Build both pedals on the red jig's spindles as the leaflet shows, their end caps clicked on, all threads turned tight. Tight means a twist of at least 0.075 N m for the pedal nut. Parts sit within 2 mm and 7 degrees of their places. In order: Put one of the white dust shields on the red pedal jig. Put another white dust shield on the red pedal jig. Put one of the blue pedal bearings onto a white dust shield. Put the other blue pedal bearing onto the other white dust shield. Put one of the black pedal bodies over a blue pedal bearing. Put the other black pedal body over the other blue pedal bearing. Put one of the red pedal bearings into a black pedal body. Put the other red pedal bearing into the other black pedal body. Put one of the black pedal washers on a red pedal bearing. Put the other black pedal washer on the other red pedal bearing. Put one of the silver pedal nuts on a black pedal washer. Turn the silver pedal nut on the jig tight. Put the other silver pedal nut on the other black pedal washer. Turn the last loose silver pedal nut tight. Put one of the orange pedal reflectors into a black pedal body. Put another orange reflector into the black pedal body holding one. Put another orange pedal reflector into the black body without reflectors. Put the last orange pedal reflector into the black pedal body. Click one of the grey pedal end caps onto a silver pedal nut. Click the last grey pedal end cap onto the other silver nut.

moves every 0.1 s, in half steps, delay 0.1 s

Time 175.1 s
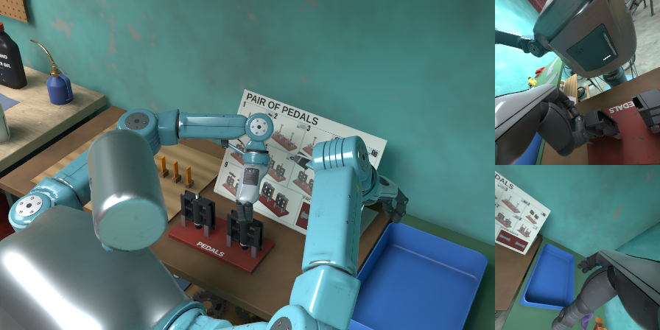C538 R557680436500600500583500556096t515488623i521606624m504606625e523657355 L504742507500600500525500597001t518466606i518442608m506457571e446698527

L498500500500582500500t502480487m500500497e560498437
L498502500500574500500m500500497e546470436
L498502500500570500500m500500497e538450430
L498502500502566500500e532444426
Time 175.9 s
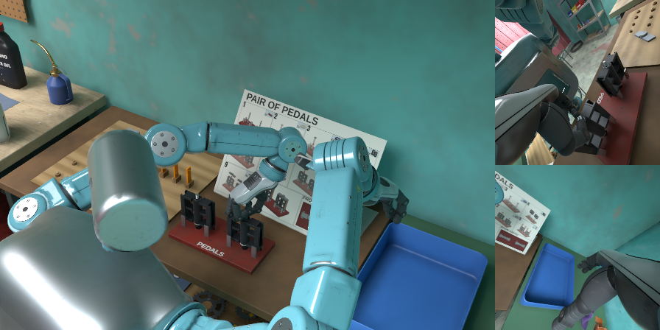C538 R558680436500600500583500556096t515488623i521606624m504606625e523657355 L503742507500600500589500546002t521466607i518442609m506457565e459688506

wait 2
Lt499485491i503516490
Lt500495498i501505498
Lt500501500i500499500m500500501
L500500502t500502500
L500490502t500502500i499497500e503488490
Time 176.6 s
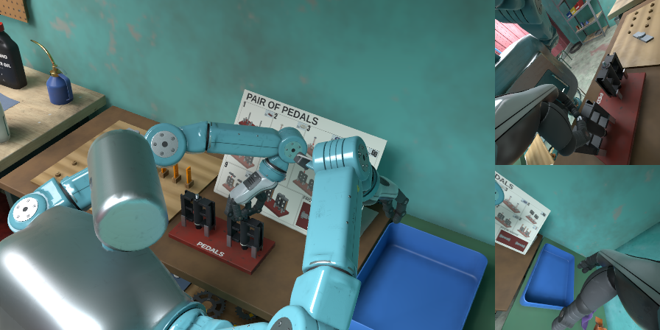C538 R557680436500600500583500556096t515488623i521606624m504606625e523657355 L503742507500600500589500546003t520467607i518442609m506456564e459688506

Re498498500 L500478500500492500500t500503500e501478480
L500480500500456500500t499506500i499493499m500501502e485484511
L500494500500416500500t498506500i499492499m500501505e463494560
L500502504500394500500t498503500m500501507e437498595
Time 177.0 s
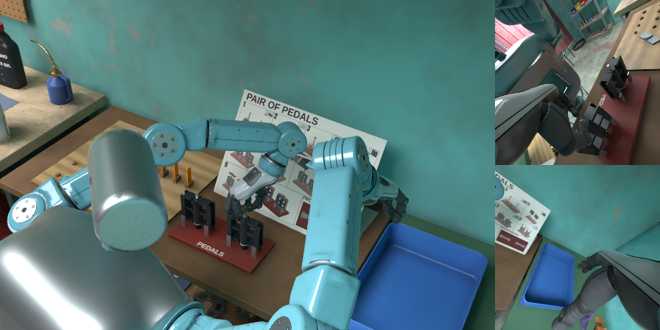C538 R558680436500600500583500556096t515488623i521606624m504606625e522657355 L503738507500600501578500563010t520471607i518437609m506456565e456685509

L500500502498388500500i500498499m500500506e416498606
L500498498498388498500t499500499m500500505e404502605
Re500500502 L500498498498388498500e397510594
L500498500498388500500t499500500m500500502e395518580
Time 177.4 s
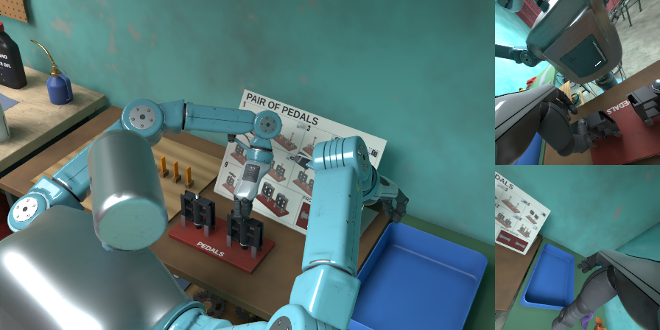C538 R557680436500600500583500556096t515488623i521606624m504606625e522657355 L503739507500600501510499600013t518473606i517433608m506457572e437685529

L500496500498388498500e398514564
L500498498500388498500
L500496498500390496500
L500496498498392496500
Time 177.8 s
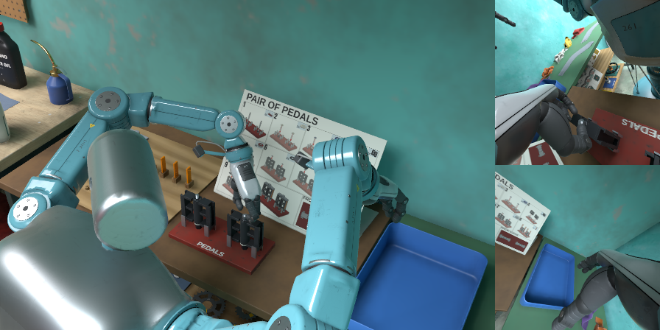C538 R557680436500600500583500556096t515488623i521606624m504606625e522657355 L503739507499600501435498576013t517473607i517433608m506457574e419681537

L500498498498394498500e465378436
L500500496498394498500
L500498496500396498500
L498496500500414498500
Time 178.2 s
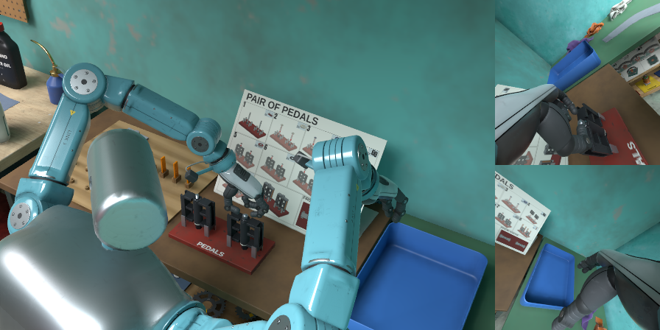C538 R557680436500600500583500556096t515488623i521606624m504606625e522657355 L503739507499600500400499510013t517473607i517433608m506457574e418654514

L498498504502436500500e538440362
L498500504502450500500e522478427
L500502502500454500500e514494471
L502500500500450498500e513498485
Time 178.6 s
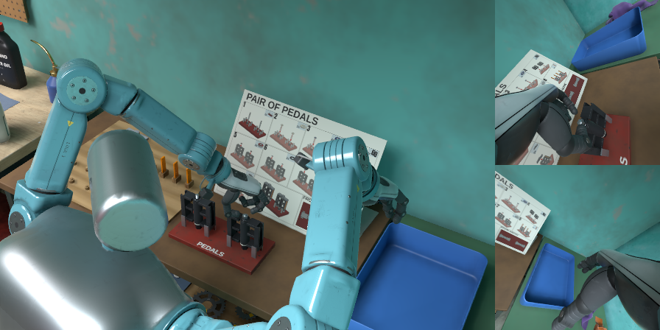C538 R558680436500600500583500556096t515488623i521606624m504606625e522657355 L503739507500600500406500465013t517473607i517433608m506457574e423646496

L502500498500428500500e525504479
L502494498500410500500e531510490
L500468498500436500500e507510518
L494442504500472500500e475506547
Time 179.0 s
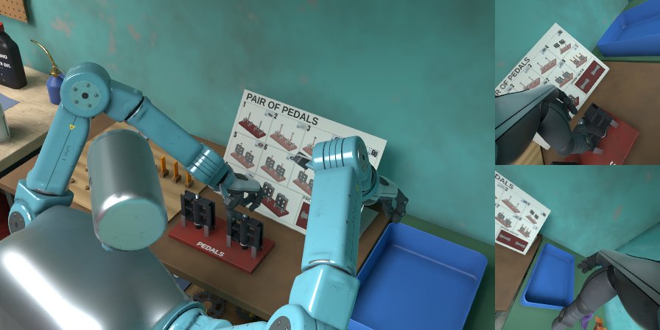C538 R558680436500600500583500556096t515488623i521606624m504606625e522657355 L503737507500600500436500423013t517473607i517433608m506457574e427647495

L468448530500484500500e452508567
L443472555500480500500e442516579
L426500570500474500500e437528585
L420518574500472500500e437538587
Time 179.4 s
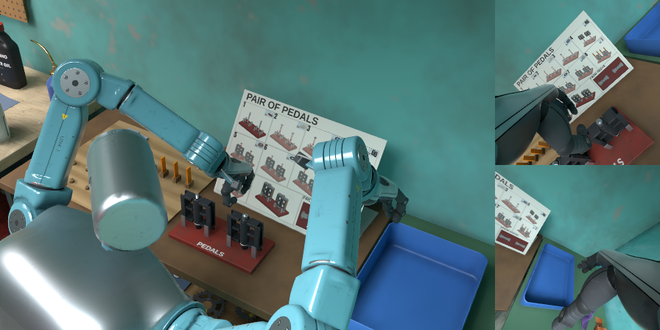C538 R558680436500600500583500556096t515488623i521606624m504606625e522657355 L495729514500600500448500415013t517473607i517433608m506457574e415650511

L420526576500472500500e437548587
L420526576500472502500e435558583
L418528576500472502500e432568576
L418528576500472502500e428576570
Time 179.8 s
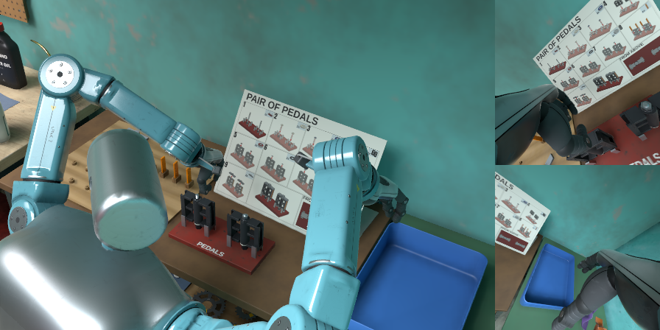C538 R557680436500600500583500556096t515488623i521606624m504606625e522657355 L478734530501600500467500406013t517473607i517433608m506457574e401662528

L420526576502472502500e426580562
L420526576502470502500e427578548
L420526578500470500500e426564528
L418526578500472500500e427554514
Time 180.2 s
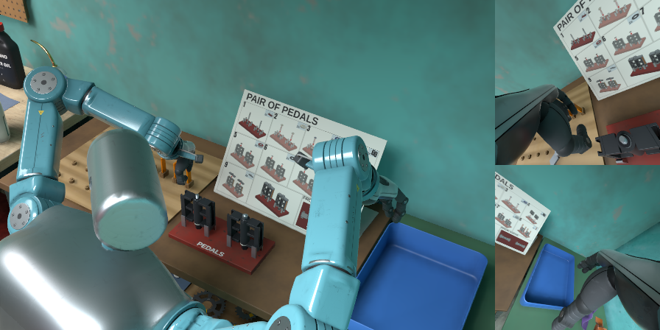C538 R557680436500600500583500556096t515488623i521606624m504606625e522657355 L461739546500600500487500401013t517473607i517433608m506457574e385678538

L418526576500472502500e429556510
L418526574500472502500
L420528576502470500500
L420526576502470500500
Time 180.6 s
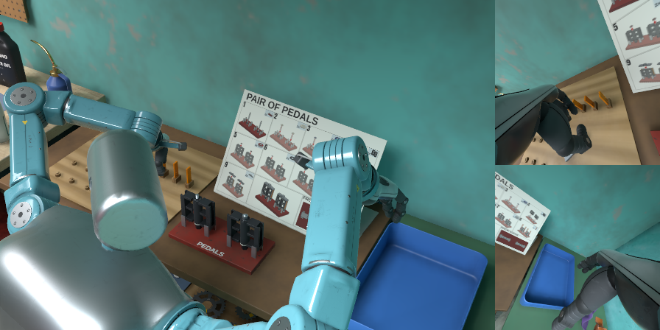C538 R557680436500600500583500556096t515488623i521606624m504606625e522657355 L443745562500600499507499400013t517473607i517433608m506457574e370689539

L420526576500472502500
L420526576500472502500
L420526576502472500500
L418526576502472500500
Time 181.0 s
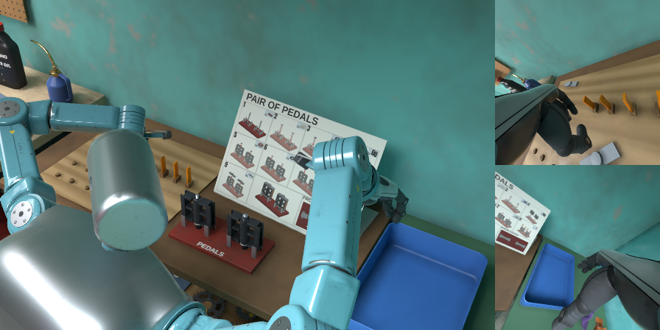C538 R557680436500600500583500556096t515488623i521606624m504606625e522657355 L426750578500600499528499404013t517473607i517433608m506457574e361697537

L418526576502472500500
L420524576502472500500
L420524576500470500500
L420526576500470500500
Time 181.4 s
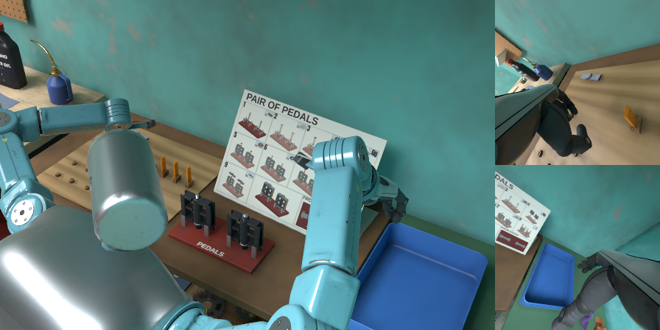C538 R557680436500600500583500556096t515488623i521606624m504606625e522657355 L409755593501600500547499412013t517473607i517433608m506457574e356703535

L420526576502472502500
L424524574502474502500
L437518561502478500500
L453514545502484500500
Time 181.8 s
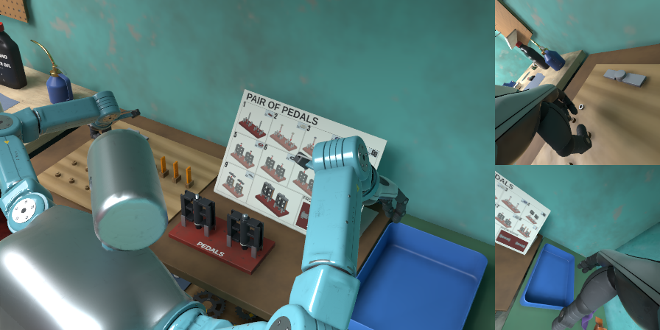C538 R557680436500600500583500556096t515488623i521606624m504606625e522657355 L392761609500600499564499423013t517473607i517433608m506457574e358704536

L475508525502490500500
L493502510
hold
hold
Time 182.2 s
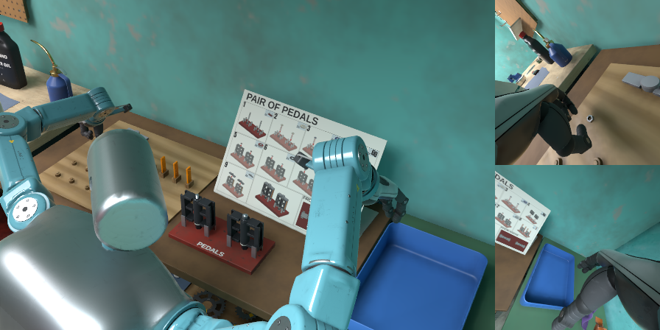C538 R557680436500600500583500556096t515488623i521606624m504606625e522657355 L387762613500600500568500427013t517473607i517433608m506457574e359705537

hold
hold
L504510506500494500500
L507522512500490500500
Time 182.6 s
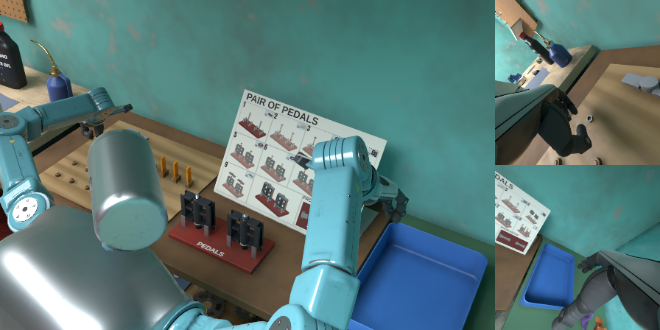C538 R557680436500600500583500556096t515488623i521606624m504606625e522657355 L388763613500600500569500428013t517473607i517433608m506457574e360704538

L507528514500488500500
L505528510500490500500
L502524506
L502520502
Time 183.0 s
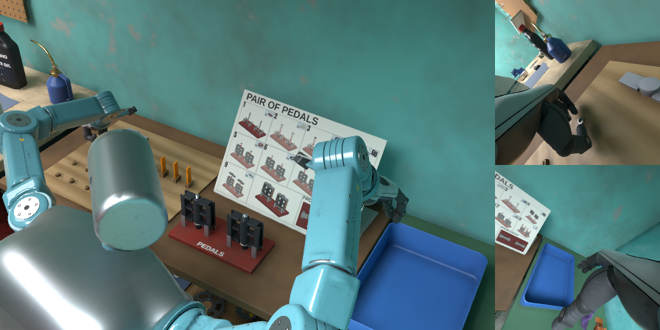C538 R557680436500600500583500556096t515488623i521606624m504606625e522657355 L389768616500600500574500433013t517473607i517433608m506457574e365705540

L500512500
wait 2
Lt500497500i500502501
Lt500495500i500504501
hold
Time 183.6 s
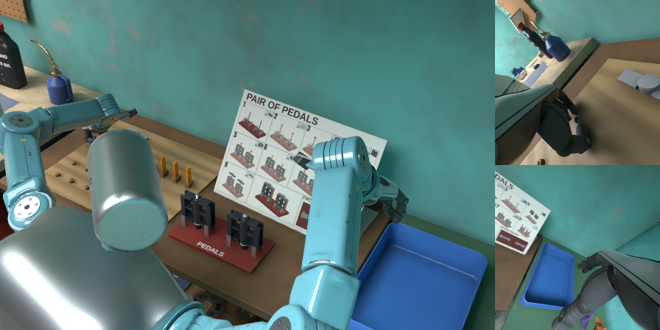C538 R557680436500600500583500556096t515488623i521606624m504606625e522657355 L389769616500600500574500433012t517472606i517434607m506457574e365706540

Li500505501
Li500505500
Lt500499500
Lt500498500i500505500
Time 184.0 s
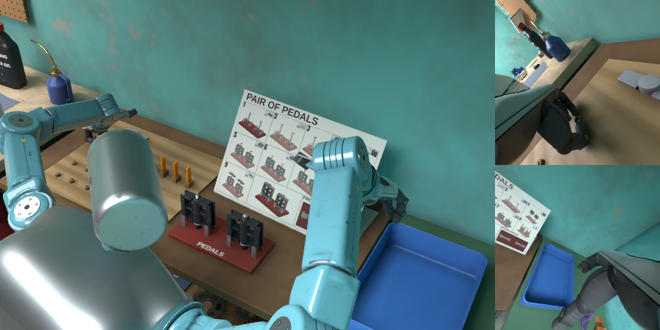C538 R557680436500600500583500556096t515488623i521606624m504606625e522657355 L389769616500600500574500433005t517468606i518439607m506457574e365706540

Lt500497500
Lt500497500i500504501
Lt500500499i500501500
Lt501498498i501502498m500500498
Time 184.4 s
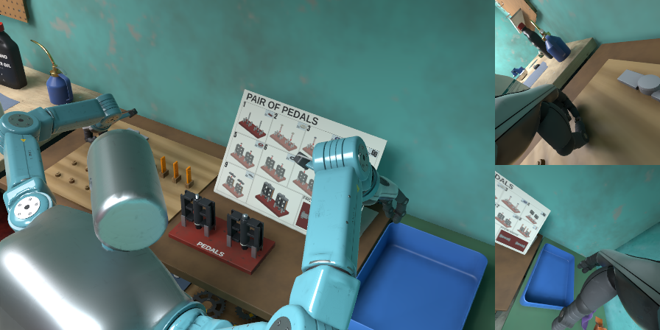C538 R557680436500600500583500556096t515488623i521606624m504606625e522657355 L389769616500600500574500433002t517466607i518442608m506457574e365706540

L500500500m500500497
L500484500t501496499i501503499m500500497
L502458498t500497499m500500497
L504428494m500500497
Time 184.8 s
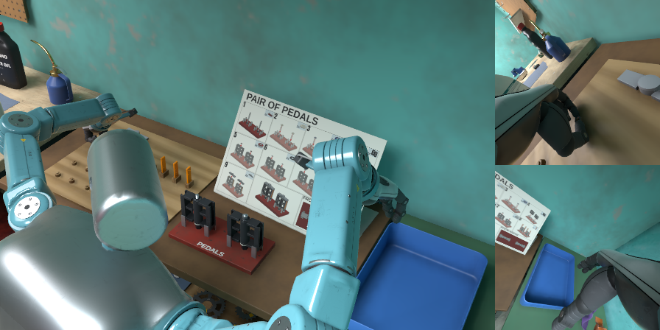C538 R558680436500600500583500556096t515488623i521606624m504606625e522657355 L389767616500600500574500433002t518466606i519442607m506457571e365705540

L519424477500502500500i500504499m500500497
L543440448m500500497
L560462427500502500500
L569476416500504500500m500499498
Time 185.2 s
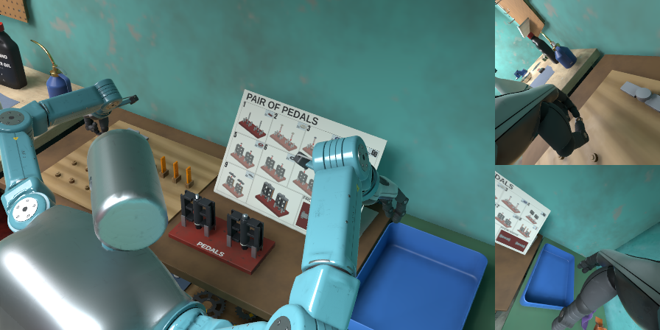C538 R557680436500600500583500556096t515488623i521606624m504606625e522657355 L395754609500600500573500432002t518466606i518442608m506457567e362702538

L571482414
L571486412498504500500
L573486412
Re500500500 L573486412498502502500e532478510
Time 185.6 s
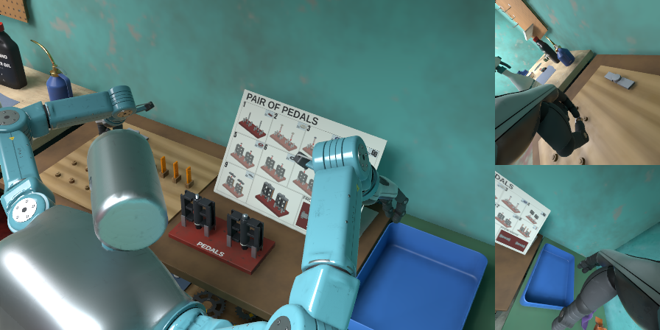C538 R557680436500600500583500556096t515488623i521606624m504606625e522657355 L410750591500600501571500430002t518466606i518442608m506456566e363701539

L573484414498504502500i501504498m500500499e541472512
L573484414498504500500e549472513
L575486412e554458509
L573486412498504500500e564442504
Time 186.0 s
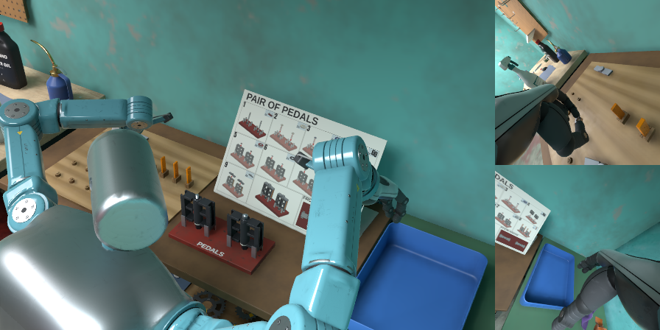C538 R557680436500600500583500556096t515488623i521606624m504606625e522657355 L425746573500600501570501428002t518466606i519442608m506456565e373694541

L573484412e570438500
L573484412498504500500e578438494
L573484412e585432485
L571486412498502500500e587438479
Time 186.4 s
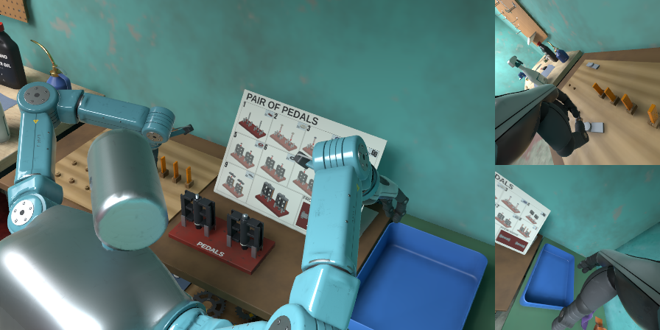C538 R557680436500600500583500556096t515488623i521606624m504606625e522657355 L440743555500600501567501426002t518466606i519442608m506456565e389681540

L573484414498504500500e590442471
L573484412e592448465
L573484412498504500500e593446453
L573484414e591456449
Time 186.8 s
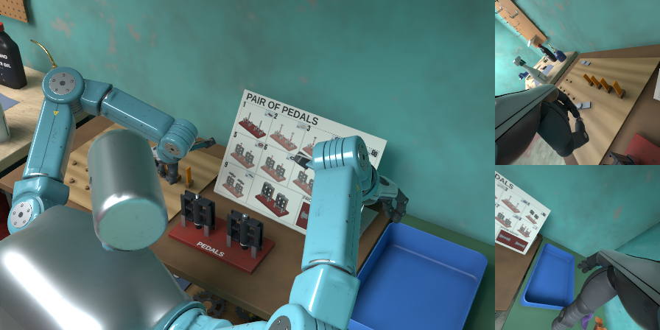C538 R557680436500600500583500556096t515488623i521606624m504606625e522657355 L455740537500600501566501425002t518466606i519442608m506456565e408669533

L564484423498502500500e577472456
L549488439498502498500e556474457
L532494462e534474462
L515496483498502500500
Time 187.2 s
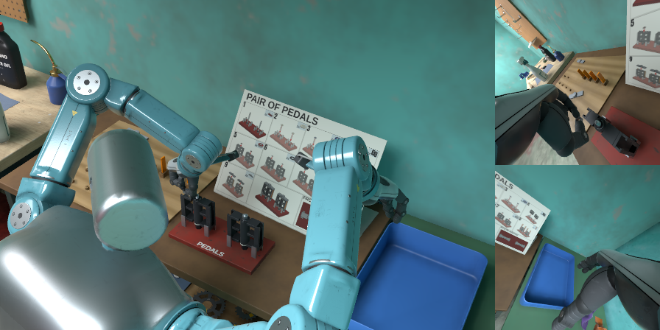C538 R558680436500600500583500556096t515488623i521606624m504606625e522657355 L467737523500600501565500424002t518466606i519442608m506456565e421663523

hold
hold
hold
hold
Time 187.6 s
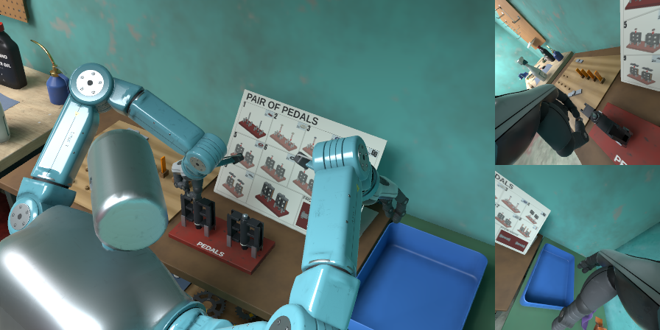C538 R557680436500600500583500556096t515488623i521606624m504606625e522657355 L468736521500600500564500423002t518466606i519442608m506456565e421663523

hold
hold
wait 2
L511502511
L523504521
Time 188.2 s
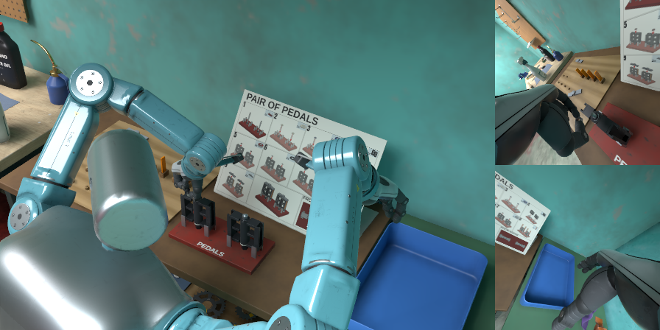C538 R557680436500600500583500556096t515488623i521606624m504606625e522657355 L469736522500600500564500423002t518466606i519442608m506456565e422663523

L523508521
L515512515
L506514506
L502514502
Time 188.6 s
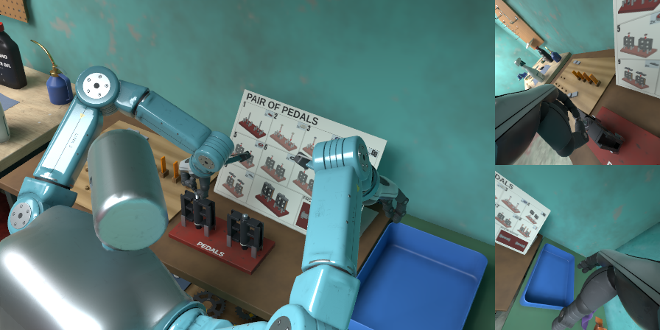C538 R557680436500600500583500556096t515488623i521606624m504606625e522657355 L472739525500600500564500423002t518466606i519442608m506456565e424665524

L500514500
L500514500
L500510500
hold
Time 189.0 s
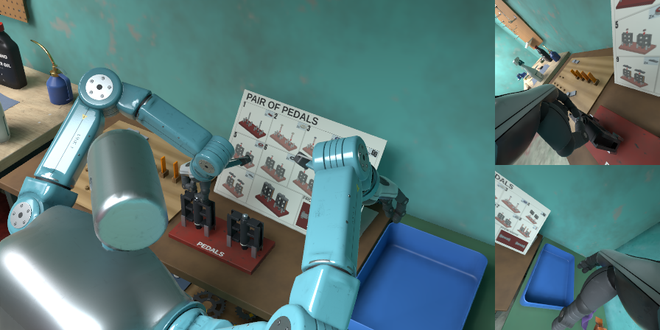C538 R557680436500600500583500556096t515488623i521606624m504606625e522657355 L472741525500600500564500423002t518466606i519442608m506456565e425666524

hold
L500502500500542500500i501505497
L500502502500586500500t501494498i501507495e449490517
L500502502500606500500i501508495m500499499
L502502502500606500500m500499498
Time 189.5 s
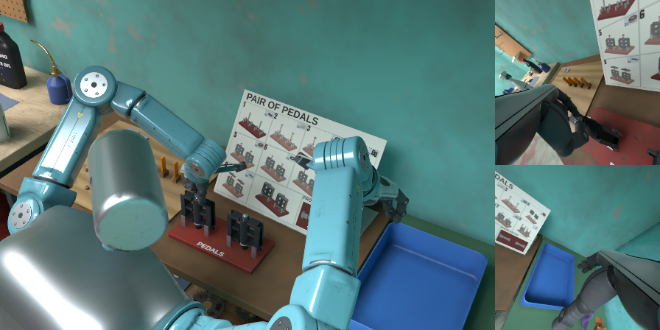C538 R557680436500600500583500556096t515488623i521606624m504606625e522656355 L472741526500600500530500405002t518466606i519442607m506456565e416665527

L502502502500608500500e406516537
L502502502500608500500
L502500500500606500500e394540536
L502502500498606500500
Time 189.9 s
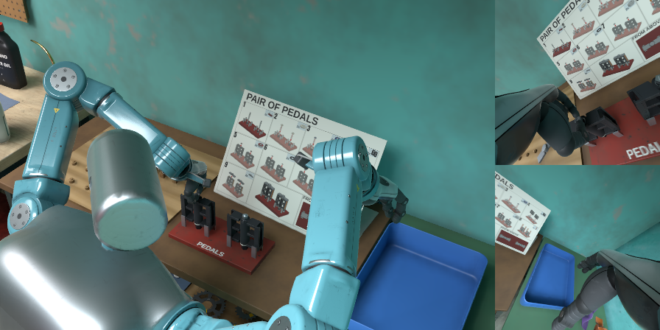C538 R557680436500600500583500556096t515488623i521606624m504606625e522657355 L473741526500600501455500411002t518466606i518443607m506455563e396671535

L502502500498606500500e402554525
L502502500500602500500
L502502500500596500500
L502502500500590500500
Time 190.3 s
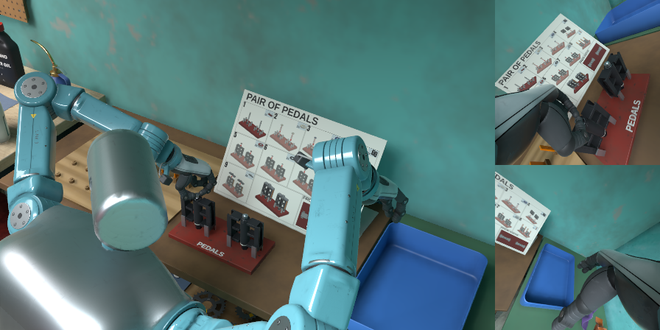C538 R557680436500600500583500556096t515488623i521606624m504606625e522657355 L473741526500600500406500465002t518466606i518443607m506455563e380681539

L502500500500588500500e489556519
L502502500500590500500e509572527
L502502500500594500500e527576526
L500502500500600500500
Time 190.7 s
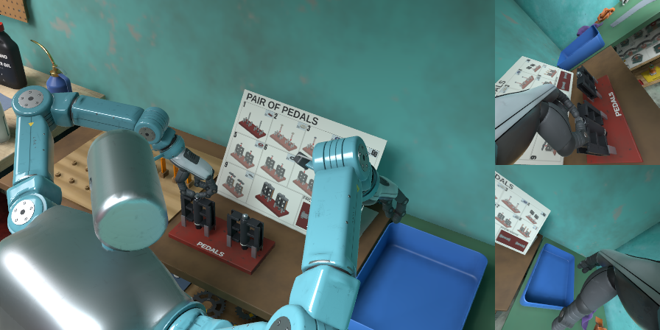C538 R557680436500600500583500556096t515488623i521606624m504606625e522657355 L474741526500600500404500528002t518466606i519443607m506455563e381695543

L500502498500604500500
L500502498500608502500e582520511
L500502498500608502500
L500502498502608502500e600506498
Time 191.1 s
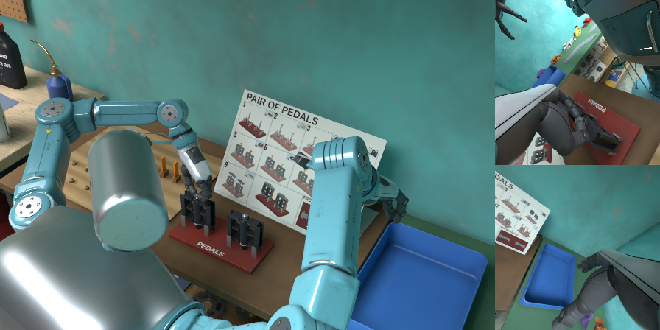C538 R557680436500600500583500556096t515488623i521606624m504606625e522657355 L474741525500600500449500586002t519466606i519443607m506455563e397700546

L500502498502608500500
L498502498502610500500e597488481
L498502500502608502500
L498502500502608502500e586484473
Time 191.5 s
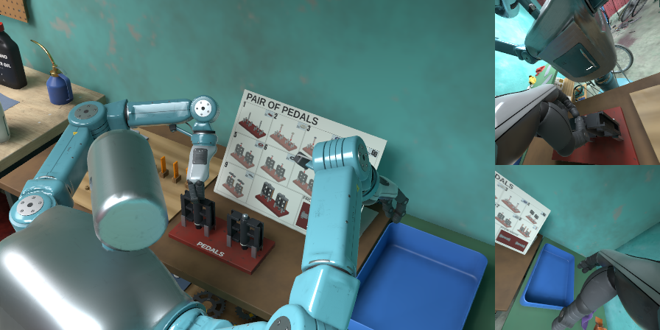C538 R557680436500600500583500556096t515488623i521606624m504606625e522656355 L474741525501600500524500597002t519466606i519443607m506455563e416700543

L498502500502608502500e572464468
L498502500504608500500e558436461
L498500500504608500500e544424456
L498500502502608500500e534436462
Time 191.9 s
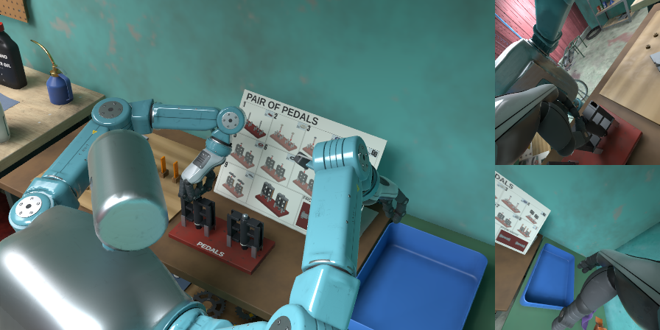C538 R557680436500600500583500556096t515488623i521606624m504606625e522657355 L473741525501600500585499553002t519466606i519443607m506455563e428689536

L498500502502598502500e522452469
L500500502502560502500
L500500500502522500500
L500502500502504500500
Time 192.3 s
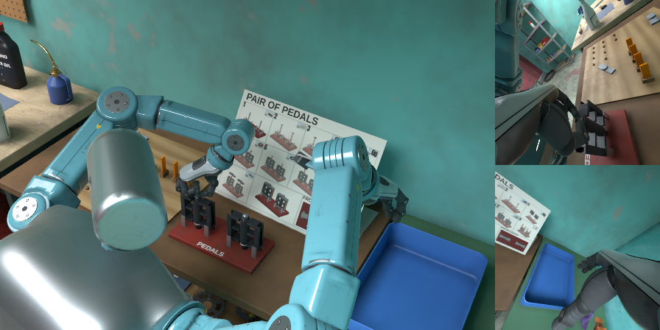C538 R557680436500600500583500556096t515488623i521606624m504606625e522656355 L473741525500600499600500500002t519466606i518443607m506455563e430683532

hold
Lt499494497
Lt500497499i501503498
Lt500501500i500500501
